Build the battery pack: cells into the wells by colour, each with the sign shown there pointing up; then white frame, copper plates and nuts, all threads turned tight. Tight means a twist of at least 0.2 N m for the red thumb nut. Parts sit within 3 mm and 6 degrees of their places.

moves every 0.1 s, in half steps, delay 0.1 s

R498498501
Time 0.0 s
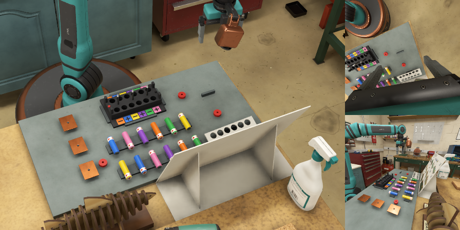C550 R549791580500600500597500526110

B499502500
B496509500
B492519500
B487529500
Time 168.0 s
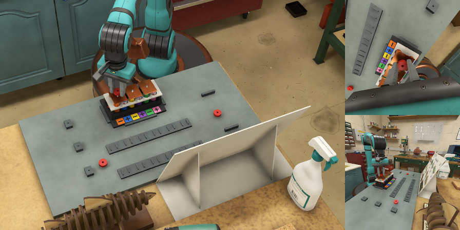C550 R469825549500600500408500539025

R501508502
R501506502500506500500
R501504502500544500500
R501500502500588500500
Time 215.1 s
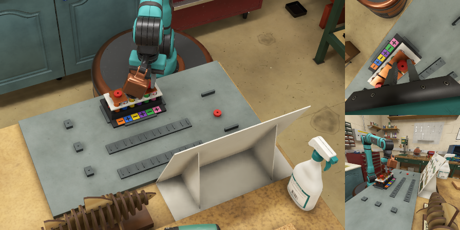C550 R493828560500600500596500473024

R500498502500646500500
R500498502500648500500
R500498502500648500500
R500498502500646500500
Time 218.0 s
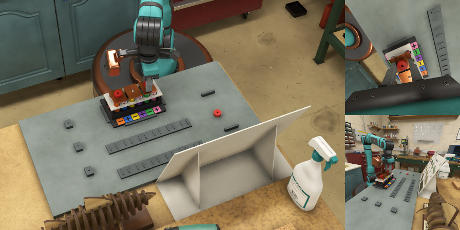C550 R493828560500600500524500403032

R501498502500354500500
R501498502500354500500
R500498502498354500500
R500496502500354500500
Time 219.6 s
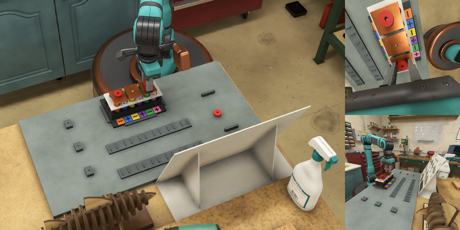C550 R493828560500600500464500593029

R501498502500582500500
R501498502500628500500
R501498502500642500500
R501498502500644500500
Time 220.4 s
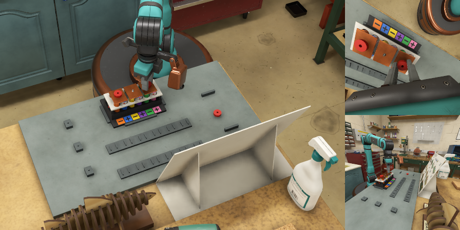C550 R493828560500600500549500587024

R501498502498646500500
R502498500498646500500
R500498500498646500500
R500498500498646500500
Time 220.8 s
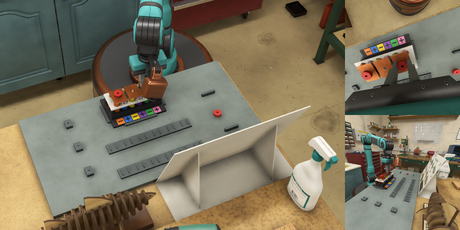C550 R493828560500600500597500524024

R500498500498646500500
R500498500498646500500
R500498500498648500500
R500498502498648500500
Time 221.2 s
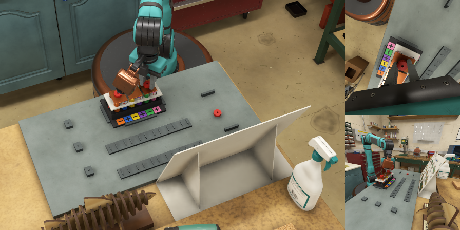C550 R493828560500600500584500446024

R500498502498646500500
R500498502498646500500
R500498502500646500500
R500498502500646500500
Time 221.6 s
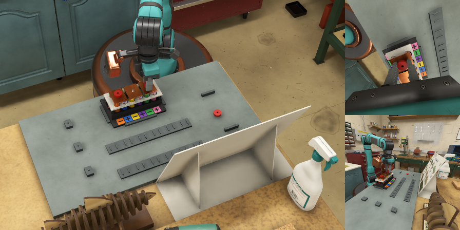C550 R493828560500600500517500402024

R500498502500646502500
R500498502500646502500
R500498502500646502500
R500498502500646500500
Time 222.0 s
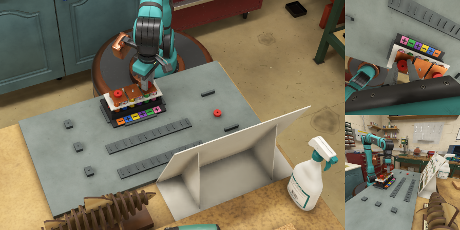C550 R493828560500600500440500420024

R500498502500634500500
R500498502500592500500
R500498502500548500500
hold
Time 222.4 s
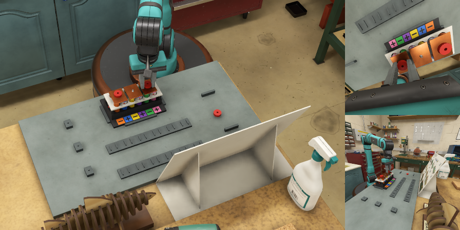C550 R493828560500600500402500482024

hold
hold
R500498502500456502510
R500498502500410502508
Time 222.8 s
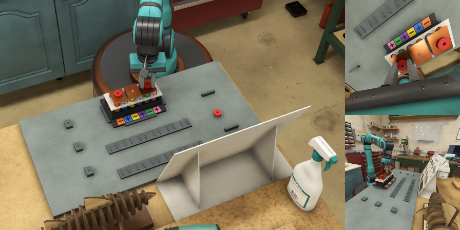C550 R493828560500600500401500489024

R501498502500370500500
R501498502500358500500
R501498502500354500500
R501498502500354500500
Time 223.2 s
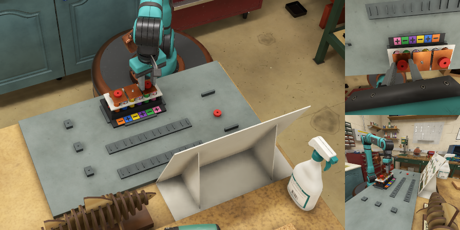C550 R493828560500600500423500437032

R501496502500354502500
R501496502500354502500
R500498502500354502500
R500498502500354500500
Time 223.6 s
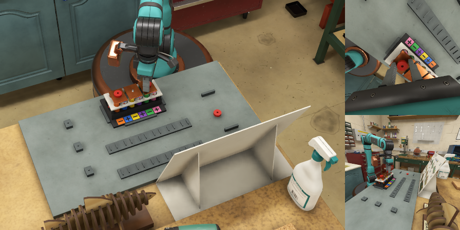C550 R493828560500600500493500400032

R500498502500354500500
R501498502500354500500
R501498504500354500500
R501498504500354500500
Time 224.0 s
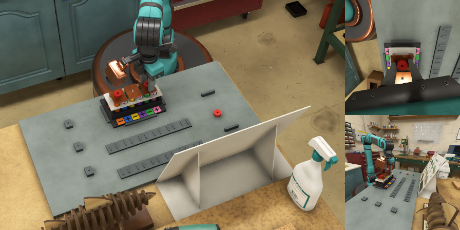C550 R493828560500600500568500427032

R500498502500354500500
R500496502500354500500
R500496502500354500500
R501496502500354498500
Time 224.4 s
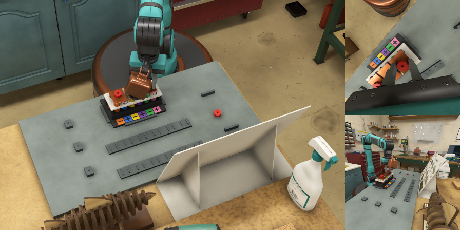C550 R493828560499600500600501500032

R501498502500354498500
R500498502500354498500
R500498502500354500500
R500498502500354500500
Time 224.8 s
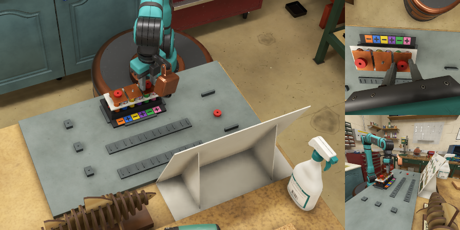C550 R493828560500600500569500573032

R501498502500354500500
R501498502500354500500
R501498502500354500500
R500498502500354500468
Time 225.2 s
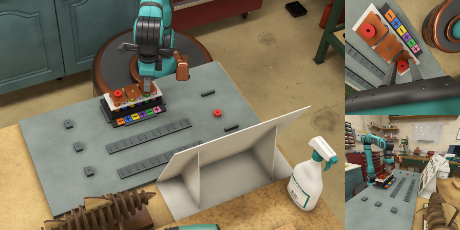C550 R493828560500600500494500600032

R500498502500410500500
R500498502500498500500
R500498502500582500500
R500498502500628500500
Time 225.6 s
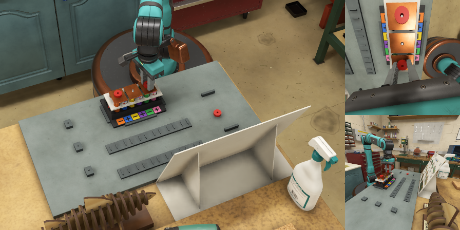C550 R493828560500600499439500579024

R500498502500642500500
R500498502500644500500
R500498502500646500500
R500498502500646500500
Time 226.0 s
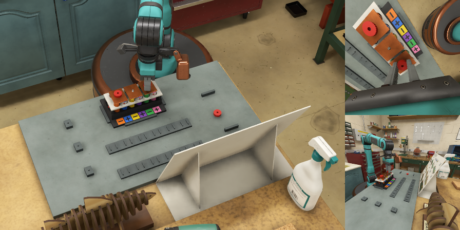C550 R493828560500600500510500599024

R500498502500646500500
R500498502500646500500
R500498502500646500500
R500498502500646500500
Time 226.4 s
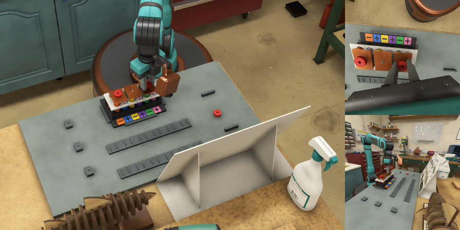C550 R493828560500600500580500561024

R500498502500646500500
R500498502500646500500
R500498502500648500500
R501498502500648500500
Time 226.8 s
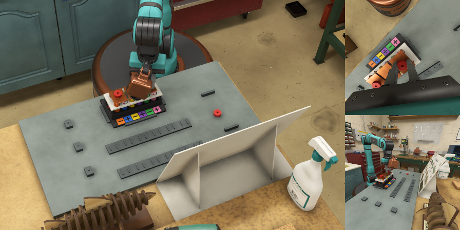C550 R493828560500600500599500483024

R501498502500646500500
R501498502500646500500
R501498502500646500500
R501498502500646500500
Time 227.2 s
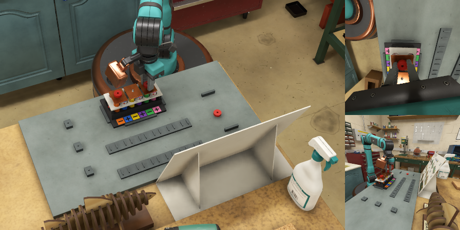C550 R493828560500600500555500417024

R501498502500646500500
R501498502500646500500
R501498502500646500500
R501498502500646500500
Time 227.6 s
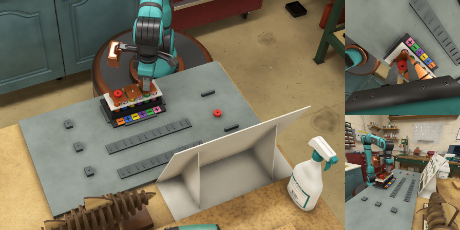C550 R493828560500600500477500403024

R501498502500646500500
R500498502500646500500
R500498502500634500500
R500498502498592500500
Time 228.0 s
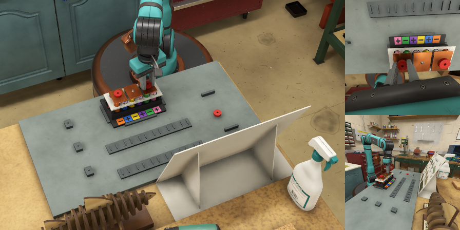C550 R493828560500600500413500450024

hold
R501498502500516500500
hold
hold
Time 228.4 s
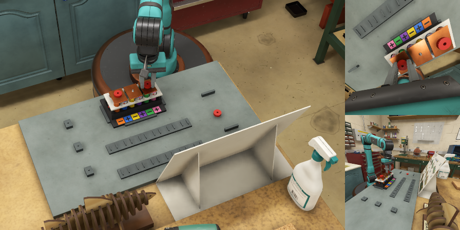C550 R493828560500600500401500488024

R500498502500454500510
R500498502500410500509
R500498502500370500500
R501498502500358500500
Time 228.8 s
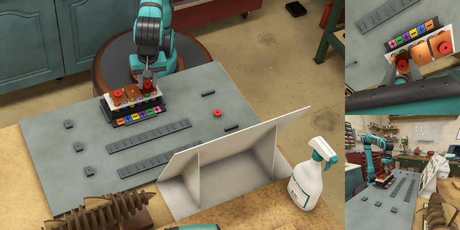C550 R493828560500600500404500471032

R501498502500354500500
R501498502500354500500
R501498502500354500500
R501496502498354500500
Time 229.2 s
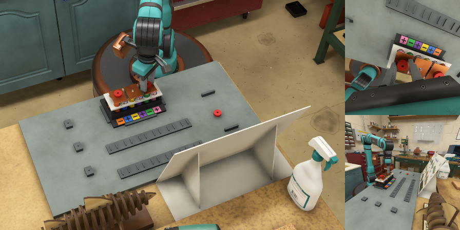C550 R493828560500600500454500411033

R500496502498354500500
R500496502498354501500
R500498502500354502500
R501498502500354502500
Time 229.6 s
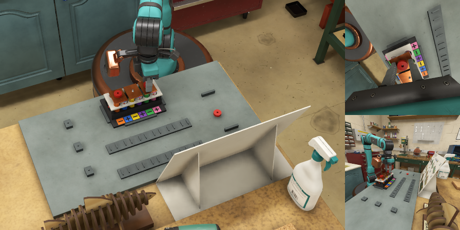C550 R493828560500600500534500406033

R501498502500354500500
R501498502500354500500
R500498502500354500500
R500498502500354500500
